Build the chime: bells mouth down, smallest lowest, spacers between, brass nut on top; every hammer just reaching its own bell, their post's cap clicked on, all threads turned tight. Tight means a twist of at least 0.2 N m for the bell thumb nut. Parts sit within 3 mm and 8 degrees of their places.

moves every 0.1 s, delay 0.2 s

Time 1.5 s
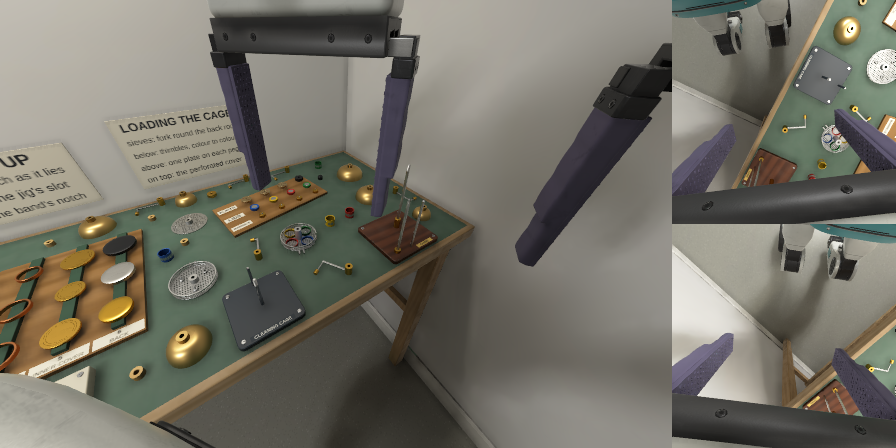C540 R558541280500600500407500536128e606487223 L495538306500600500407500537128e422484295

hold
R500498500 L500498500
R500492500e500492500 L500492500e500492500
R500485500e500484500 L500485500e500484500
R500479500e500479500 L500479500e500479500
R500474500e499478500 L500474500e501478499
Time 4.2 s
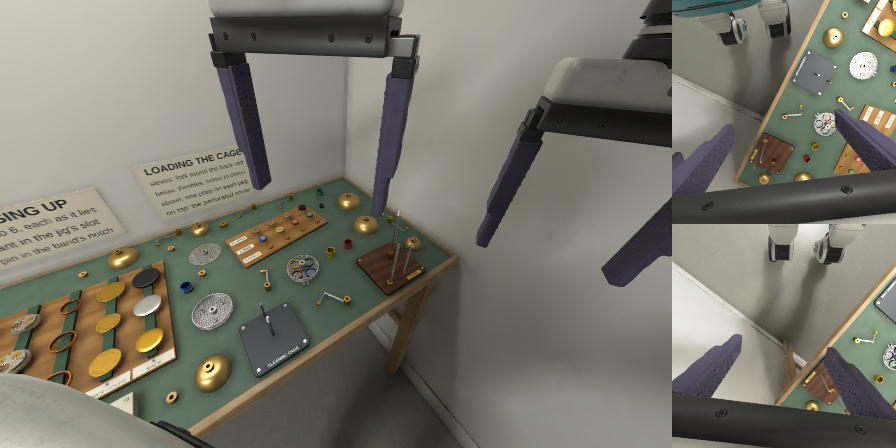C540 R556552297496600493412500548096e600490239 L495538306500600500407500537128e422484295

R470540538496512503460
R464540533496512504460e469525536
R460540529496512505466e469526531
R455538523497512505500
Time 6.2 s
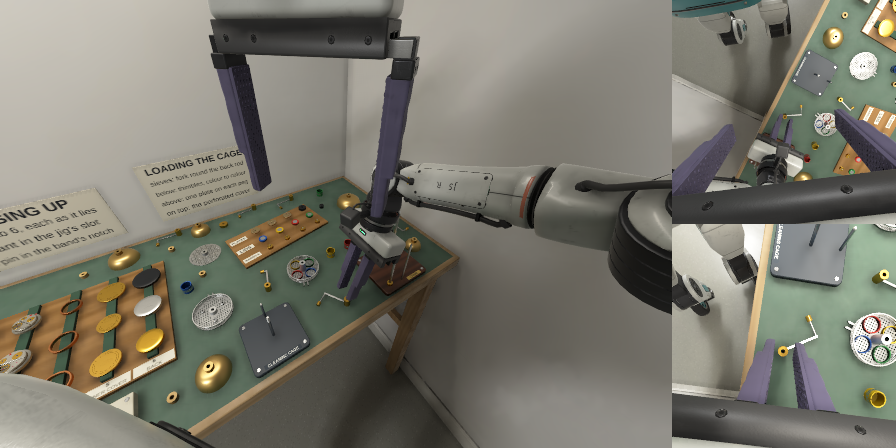C540 R506617327472594482445500584024e563532279 L495538306500600500407500537128e422484295

R499513501
R500506500500500500476
R500502500
hold
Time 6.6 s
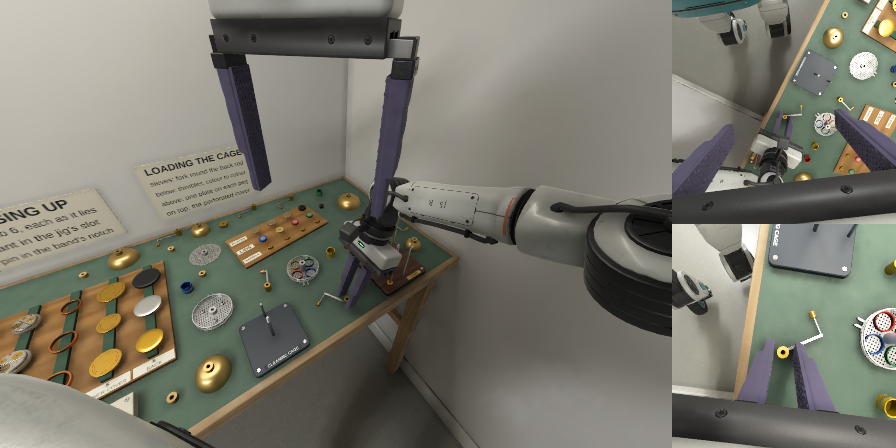C540 R506623328472594482445500584024e562536279 L495538306500600500407500537128e422484295

hold
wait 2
R500496500
R500479500
R501459500500502500500
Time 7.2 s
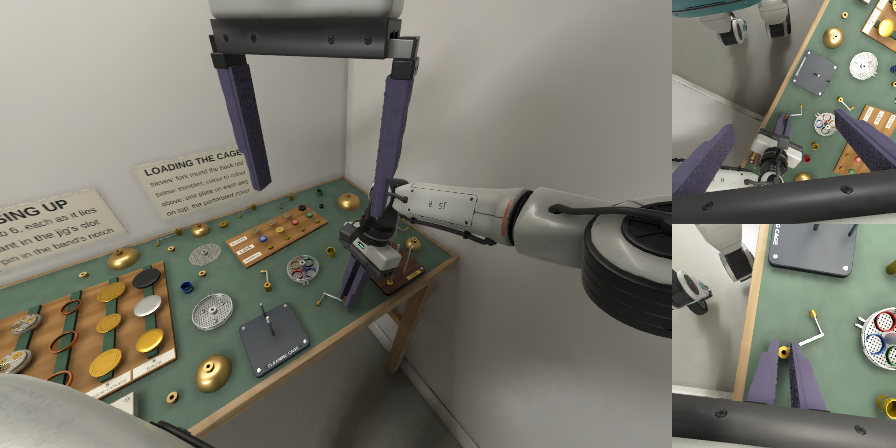C540 R506623328472594482445500584014e562536279 L495538306500600500407500537128e422484295

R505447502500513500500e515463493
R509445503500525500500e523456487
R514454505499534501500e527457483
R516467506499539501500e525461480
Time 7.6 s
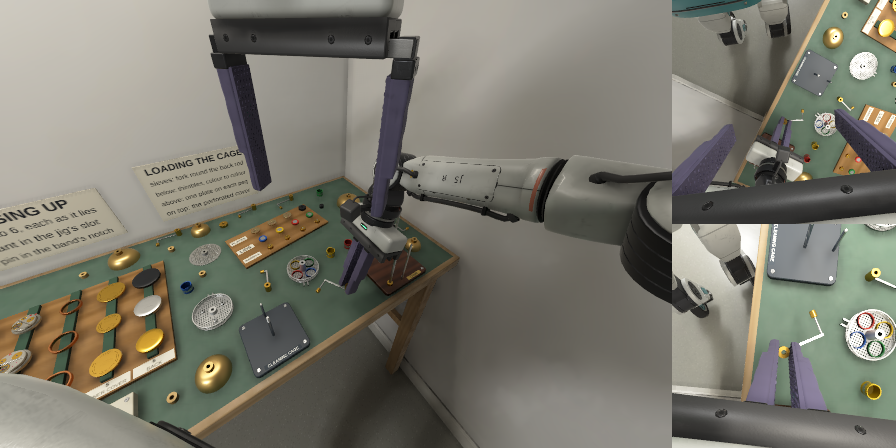C540 R507608328471595485452500588014e566526277 L495538306500600500407500537128e422484295

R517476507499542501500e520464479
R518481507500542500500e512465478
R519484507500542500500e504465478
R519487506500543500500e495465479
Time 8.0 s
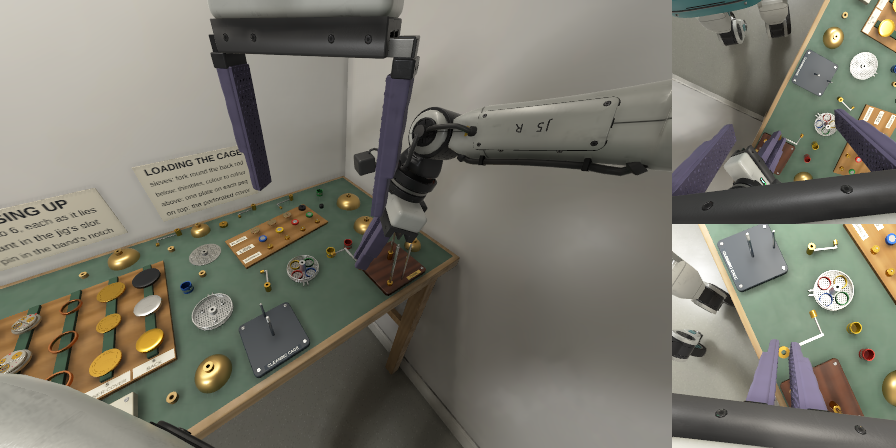C540 R513592331467594502507500600014e576508269 L495538306500600500407500537128e422484295

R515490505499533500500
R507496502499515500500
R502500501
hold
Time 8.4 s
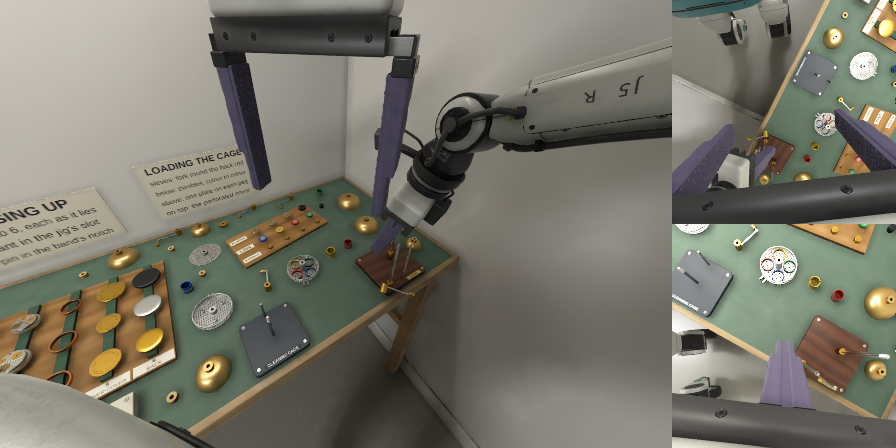C540 R521586333473594521561500579000e576494260 L495538306500600500407500537128e422484295

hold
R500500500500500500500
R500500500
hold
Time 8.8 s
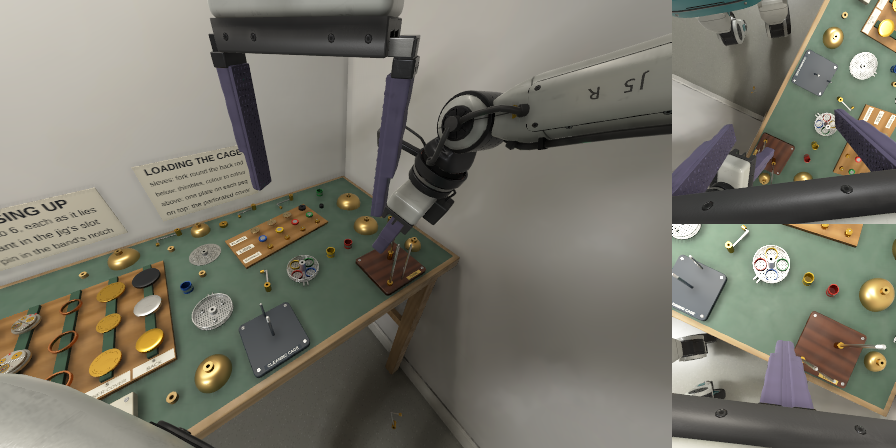C540 R522586333474594521563500577000e575493260 L495538306500600500407500537128e422484295

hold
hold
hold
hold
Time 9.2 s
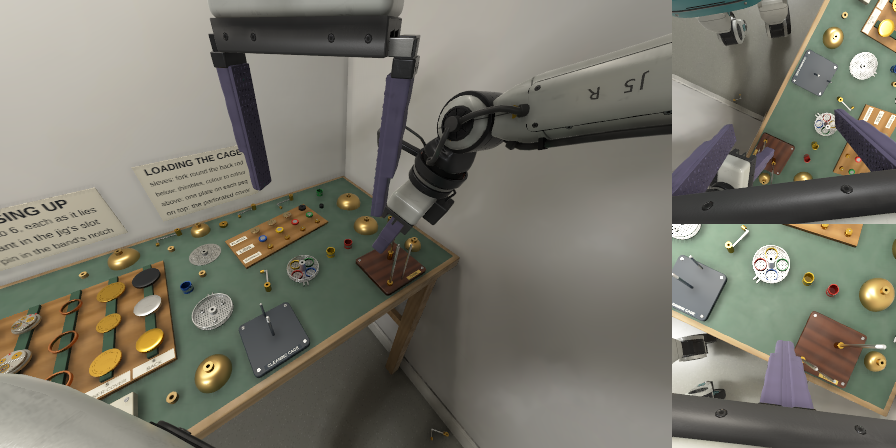C540 R522586333474594521564500577000e575493260 L495538306500600500407500537128e422484295

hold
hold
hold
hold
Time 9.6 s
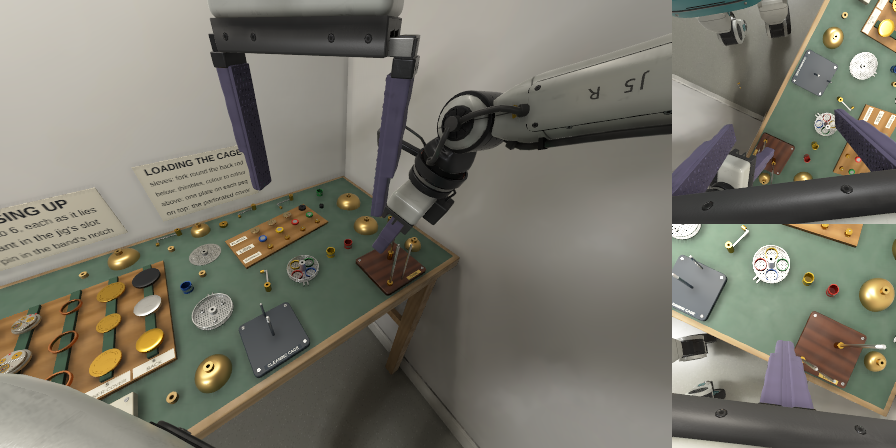C540 R522586333474594521564500577000e575493260 L495538306500600500407500537128e422484295

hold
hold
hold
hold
